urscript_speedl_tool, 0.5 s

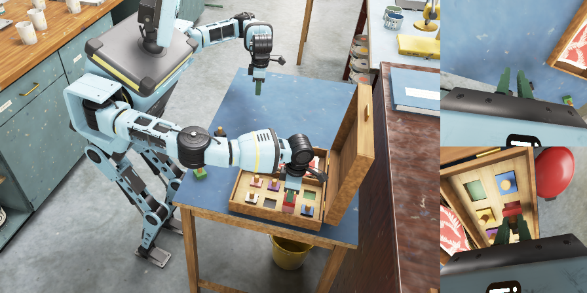R 232 911 758, 0 100 0, -28 0 -96, 17. L 158 819 1243, 1 100 0, -16 0 -99, 16. Base. Camera 996, 0 67 74, 100 0 0

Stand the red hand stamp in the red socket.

speedl(in_tool([-0.001, 0.001, 0.034, 0.00, 0.00, 0.00]), a=5) # right
rq_move(229) # right
speedl(in_tool([0.000, 0.000, 0.000, 0.00, 0.00, 0.00]), a=5) # left
rq_move(217) # left
set_base([0.000, 0.000, 0.000])
